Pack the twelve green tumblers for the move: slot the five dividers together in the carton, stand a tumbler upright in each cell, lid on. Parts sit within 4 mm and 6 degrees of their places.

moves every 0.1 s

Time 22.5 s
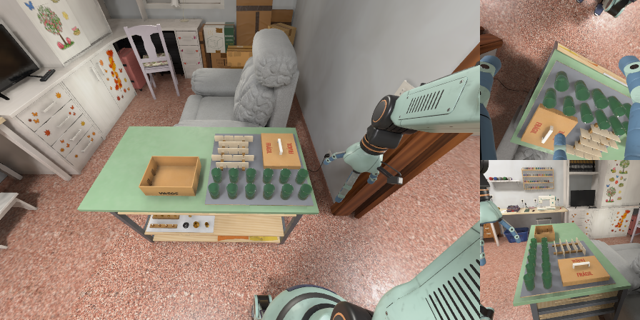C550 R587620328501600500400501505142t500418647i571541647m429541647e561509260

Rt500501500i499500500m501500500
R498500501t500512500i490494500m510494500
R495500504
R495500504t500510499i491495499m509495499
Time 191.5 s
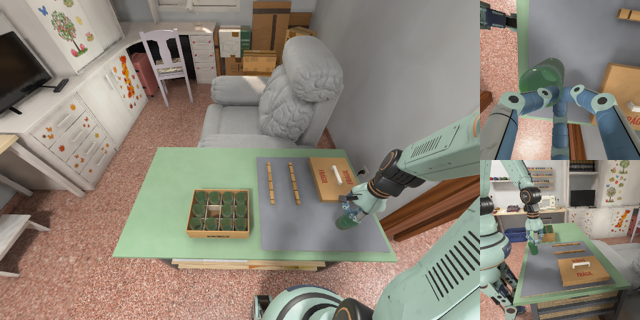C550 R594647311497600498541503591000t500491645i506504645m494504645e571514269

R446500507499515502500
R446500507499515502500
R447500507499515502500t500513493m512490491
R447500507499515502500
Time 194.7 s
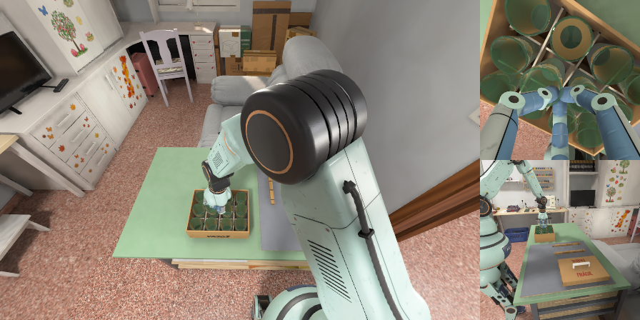C550 R478666325491600500600509500000t500491646i506504645m494503645e517532286

R498514500
R500506499501500499500
R500502499
R500500500
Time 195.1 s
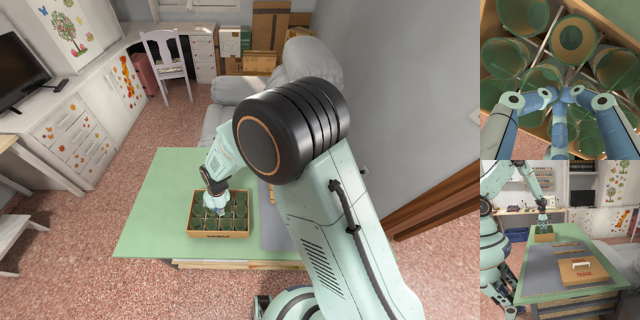C550 R478669325493600501600507500000t500491646i506504645m494503645e514534288

hold
hold
R500500500499499500500
R499502500499497499500
R499504500499496499500
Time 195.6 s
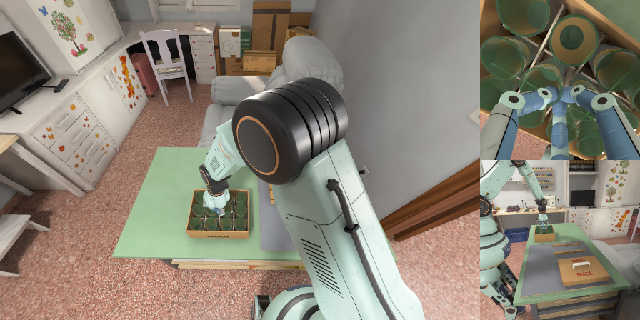C550 R478669325493600500600507502000t500491646i506504645m494503645e514535288

R499504500499496499500
R500504500
R500504500t501511494i490494493m508492494
R500503500t500504498i496498498m503497498
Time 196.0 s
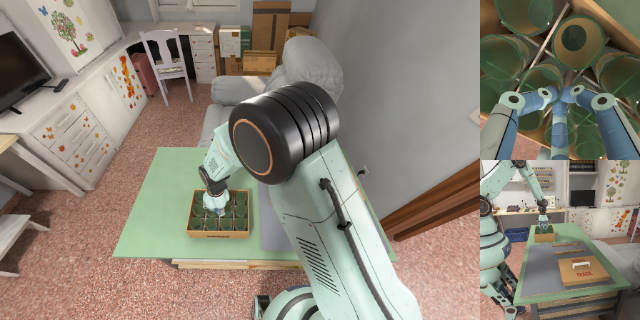C550 R478671325494600499600506506000t500490646i506504645m494503645e513536289

Rt500499500i501501500m499500500
Rt500497500i503502500m497501500
Rt500495500i504502500m496502500
Rt500494500i506503501m493504500
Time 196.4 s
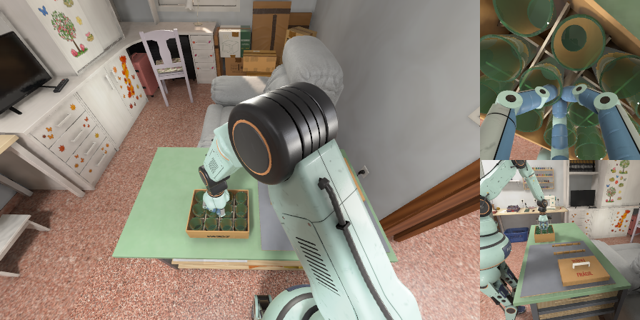C550 R478671325494600499600506506006t500487646i508506645m491505646e513537290

Rt500496500
Ri504502501m496503501
hold
Rt500500501
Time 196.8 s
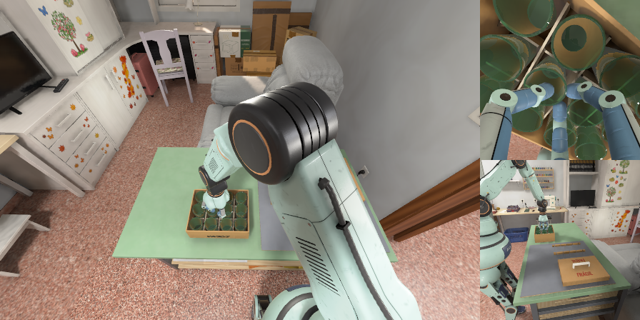C550 R478671325494600499600506506017t500483646i514509646m486508646e513537290

Ri501500500
hold
hold
R500493500t500494500i506503500m495503500
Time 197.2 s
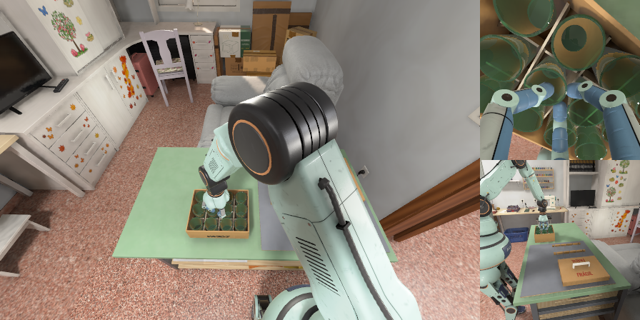C550 R478671325494600499600506506018t500483647i514509646m485508646e513537290

R501486500t500491499i508504500m492505500
R507480502m493504500
R515479505t500496500
R530485510
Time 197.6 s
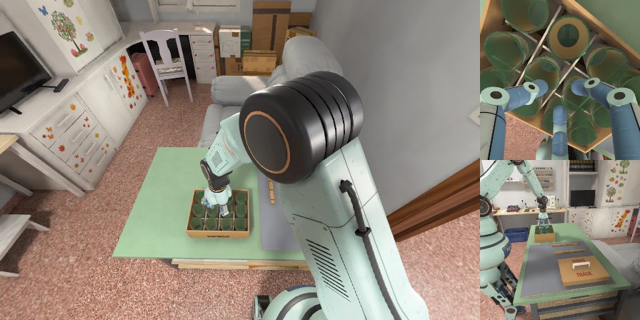C550 R481663326494600499600506506035t500474646i522512646m478513646e517531287

R543491515500501499500
R551496518
R553499518
R553500518500500499500
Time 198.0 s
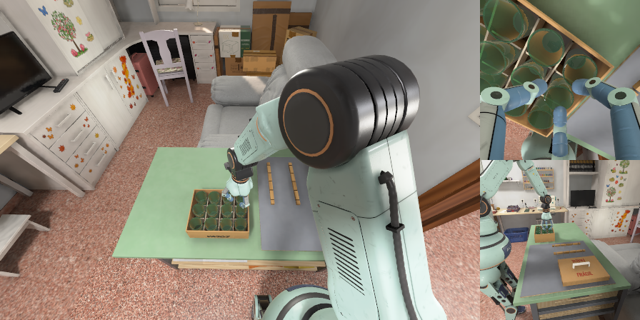C550 R502661333495600499600505505036t500474647i522513646m478513646e529528289

R553500518
R552501517500501498500
R552501518
R552500518501501499500
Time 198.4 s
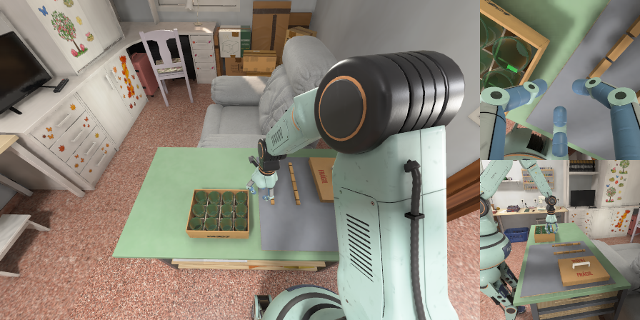C550 R522661340496600498600504504036t500474647i522513646m478513646e541528293

R552500518501501499500
R553500518
R553500518
R553500518500501498500
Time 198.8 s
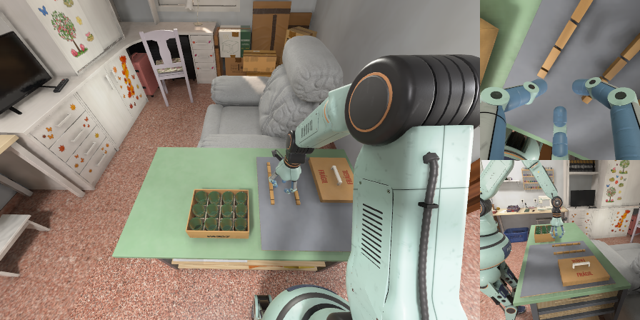C550 R549661349496600499600504503036t500474647i522513646m478513646e552530296

R552501517
R552500518501501499500
R553500518
R552500518
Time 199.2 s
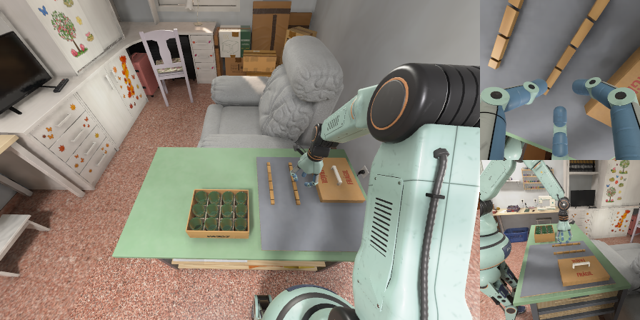C550 R569661356497600499600503502036t500474647i522513646m478513646e564534300

R553500518
R553500518501501498500
R553501518
R552502518
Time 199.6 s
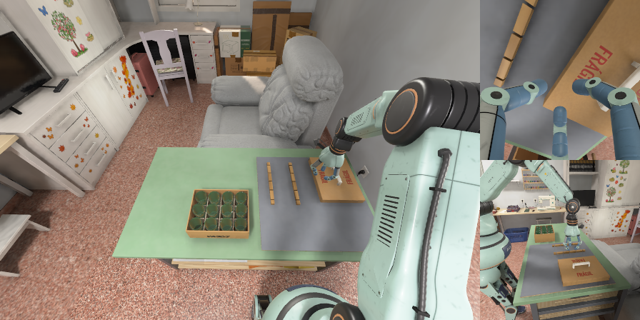C550 R592661363498600500600502501036t500474647i522513646m478513646e575541303

R551503517500501498500
R547507516
R540511514
R527513509
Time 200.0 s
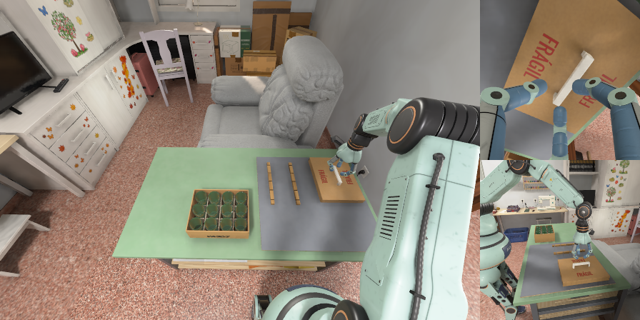C550 R616664371500600499600500500036t500474647i522513646m478513646e586553307

R514512505
R504507502
R500503500501500500500
hold
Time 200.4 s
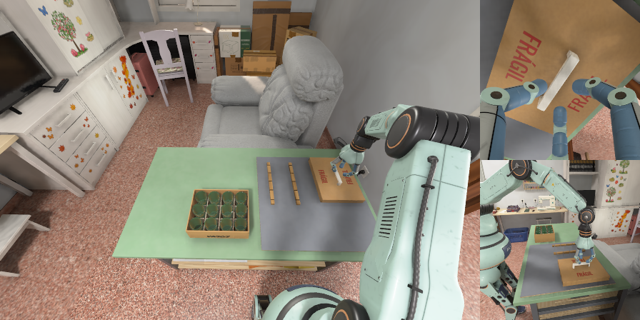C550 R620668373500600500600500500036t500474647i522513646m478513646e588556308

hold
R501502499
R501506498
R500512498
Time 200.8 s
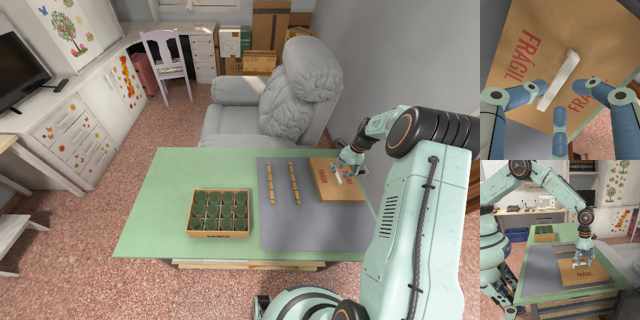C550 R620669372500600500600500500036t500474647i522513646m478513646e588557308

R500515499t500505500i496498500m504498500
R499514500
R499510500t500505500i496498500m504498500
R499504500t500505500i496498500m504497500
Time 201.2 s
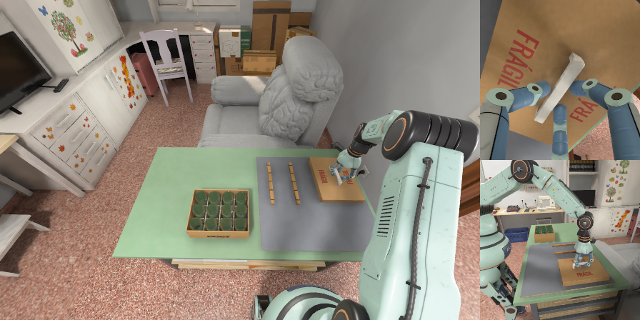C550 R620674372500600500600500500027t500479647i519511646m481511646e589560310

Rt500505500i496498500m504497500
Rt500501500i499499500m501499500
Rt500510495i488493493m512493493
Rt500518490i478487486m522487486
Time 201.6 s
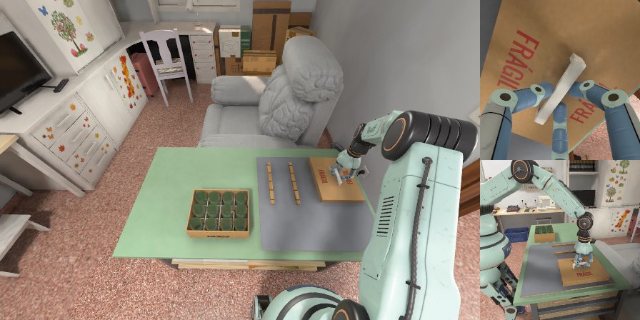C550 R620675372500600500600500500019t500482646i515509646m485509646e589560310

Rt500520489i478486485m523486485
R500499500t500521489i486487490m515487490
R500493500t500519490i491487493m510487492
R500484500t500518491i492488494m508487493
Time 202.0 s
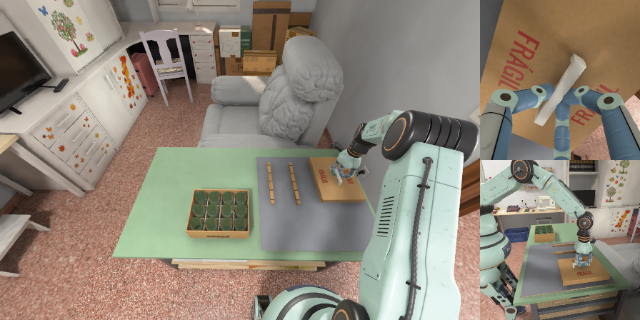C550 R619674372500600500600500500008t500483646i506508642m494507642e589559309

R500470500t500517491i494488494m506488494
R499458500t500516492i490491493m510491493
R496451499t500515493i492492494m508493494
R491453497t500513494i494493495m507493495
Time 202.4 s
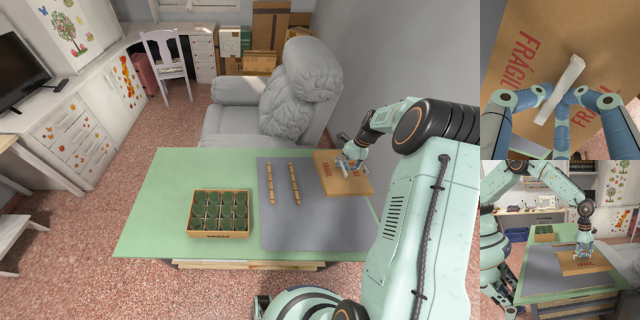C550 R619657372500600500600500499008t500483646i506507642m494507642e586549305

R481466494499495500500i495493496m506493496
R470481491499489501500t500512494i495494496m505494496
R460492487499485501500t500511495i496494497m504494497
R451497484499483501500
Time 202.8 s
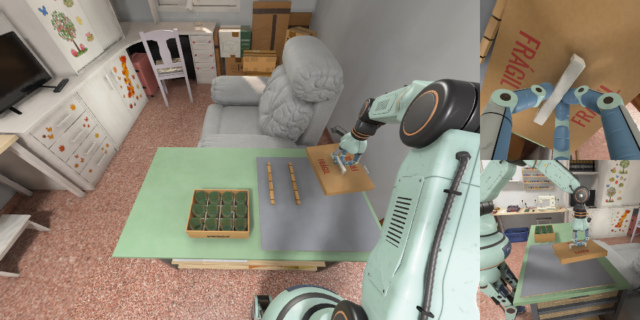C550 R606647368499600500599501514009t500482646i507507642m493507643e579539300

R447499483499483501500i497495497
R446500483499483501500m503495497
R448500483499483501500t500510496i497495498
R447499483499482501500
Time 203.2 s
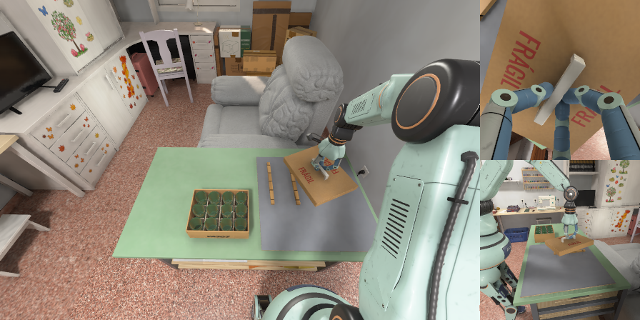C550 R586647361499600498593501536009t500482646i507508642m493508643e567531295

R447499483499483501500t500511495i496494497m504494497
R447500483499483502500
R448500483499483502500t500510495i498495498m503495498
R448499484499483501500m502495498
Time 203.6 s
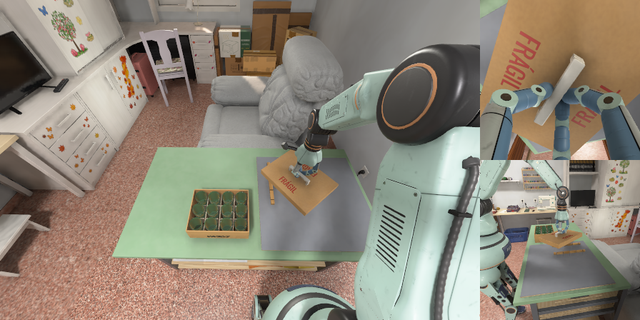C550 R563647353499600497580503560009t500482647i507507643m493508643e557526291

R447500483498483501500t500509496
R447500483499483501500
R447500483499483502500
R448499483499483502500
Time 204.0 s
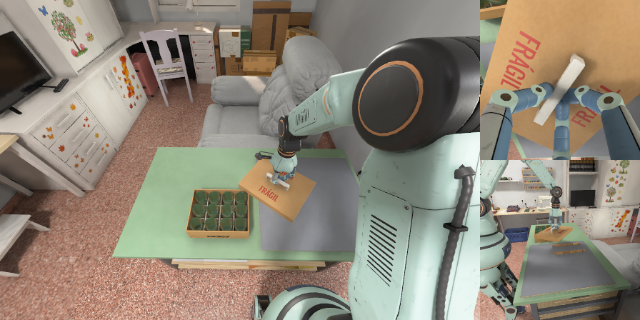C550 R536647345499600495559505580010t500482647i507508643m493508643e546523288

R447500483499483501500
R447500484499483501500i499496499m501496499
R447500483499483502500
R447499483499483502500
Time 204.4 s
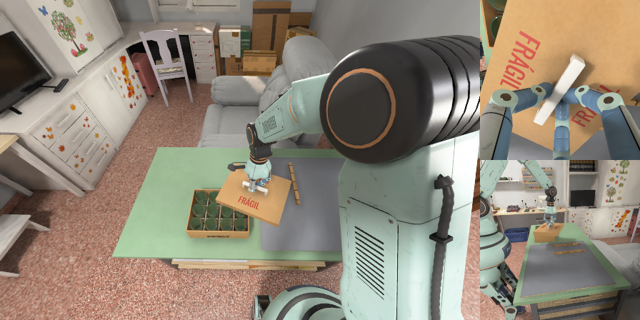C550 R513647338499600493536506593010t500482647i507508643m493508643e536523285

R446499483499483502500t500508496
R448500483499483501500i499496499
R451500484499484501500i500496499m501496499
R455500486499486502500
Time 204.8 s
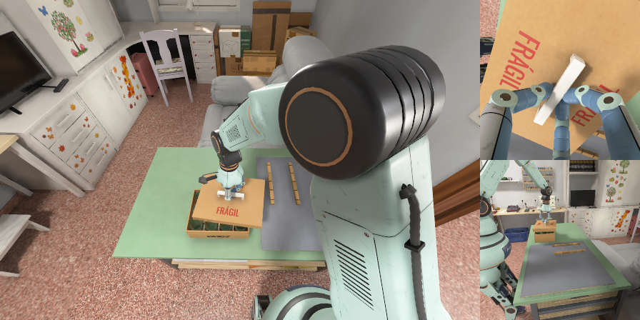C550 R490647330500600492511508599010t500482646i507508643m493508643e525525283

R468500490499490502500i499496498m502496498
R481500494499493501500
R492499498t500509496i498495498m502495498
R498500499t500510495i496494497m503494497
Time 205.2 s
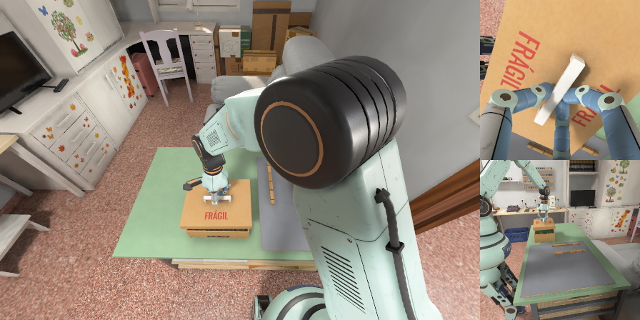C550 R480647327500600491500509600010t500482646i507508643m493508643e520527282

R500500500t500511495m504494497
Ri496494497
R500500500
R500505500
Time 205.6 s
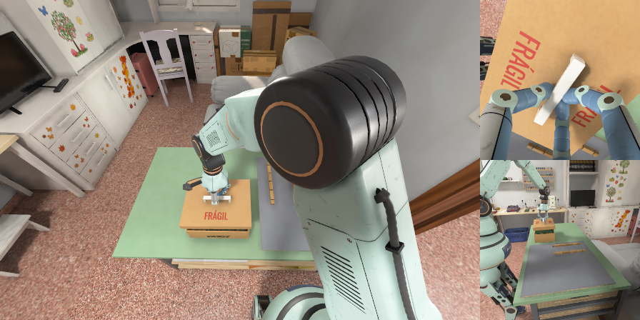C550 R480647327500600491500509600009t500482646i507508642m493508643e520527282

R500511499500501499500
R500519499
R500523499500501499500
R501521500
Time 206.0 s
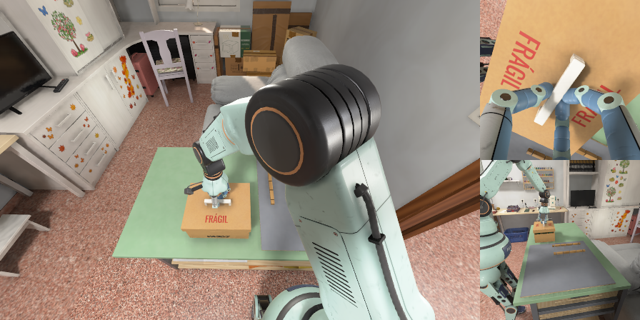C550 R480654327501600491502509600009t500482646i507508642m493508643e518530285

R501516500
R500515500
R500516500
R500513500
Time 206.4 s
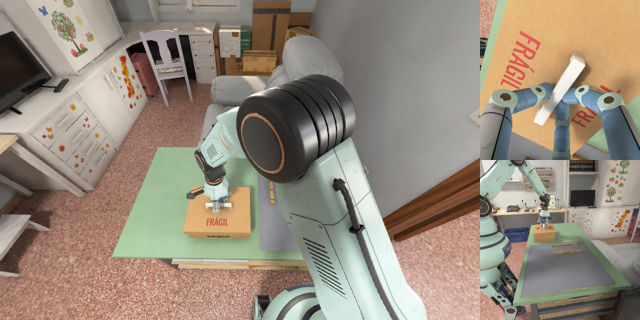C550 R480662327501600491502509600009t500482646i507508642m493508643e515534288

R500508500
R500503500t500506496i501497499m499497499
Rt500498499i509502503m491502502
Rt500492500i515505504m485505504
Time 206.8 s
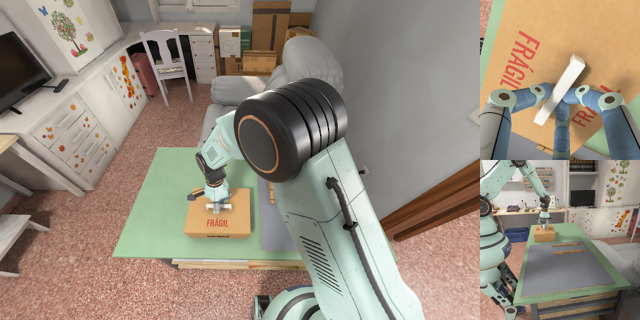C550 R480664327501600491502509600012t500481646i508508643m492508643e515535289

R500501500t500492501i515505504m485505504
Ri510504502m490504502
Ri504502501m496502501
hold
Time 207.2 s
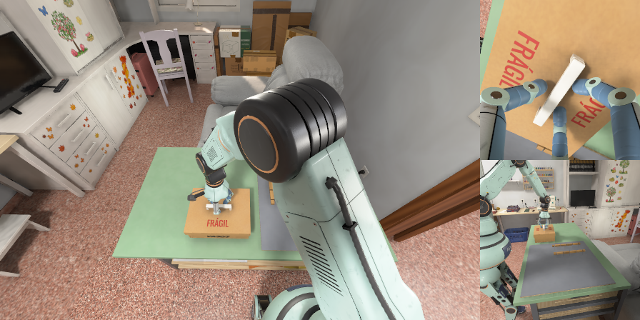C550 R480664327501600491502509600037t500473647i523513647m477513647e515535289

hold
hold
R500494500t500501500
R500486500
R500474500
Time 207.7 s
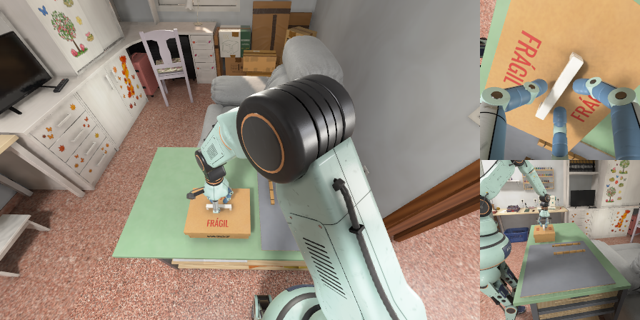C550 R480660327501600491502509600037t500474647i523513647m477513647e516534288

R502463500
R510456500501500500500
R519456499502500500500
R527463499504500501500
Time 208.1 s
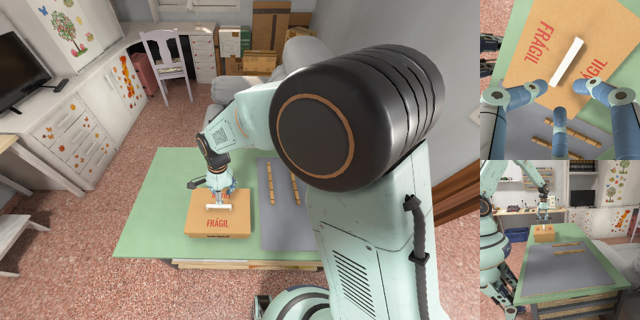C550 R486641327500600494502506600036t500474647i523513647m477513647e523524280

R530471499506500501500
R524482499504500500500
R515490500502500499500
R506496501501500499500
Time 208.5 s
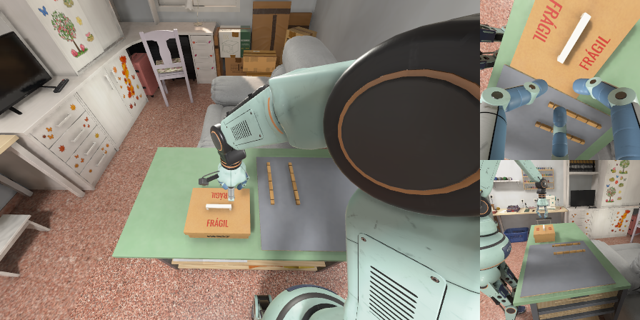C550 R495634327500600500502500600036t500474647i523513647m477513647e532516272

hold
hold
hold
R500500500
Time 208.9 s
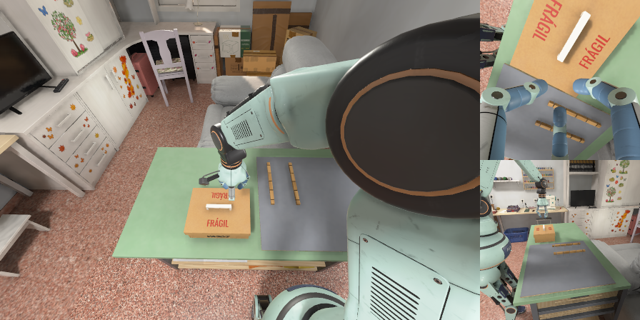C550 R495634327500600500502500600036t500474647i523513647m477513647e532516272

hold
hold
hold
hold
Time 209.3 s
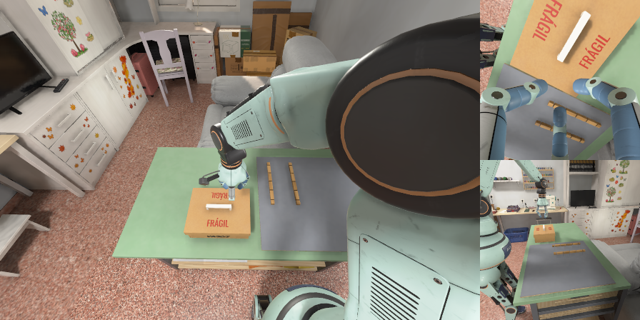C550 R495634327500600500502500600036t500474647i523513647m477513647e532516272

done
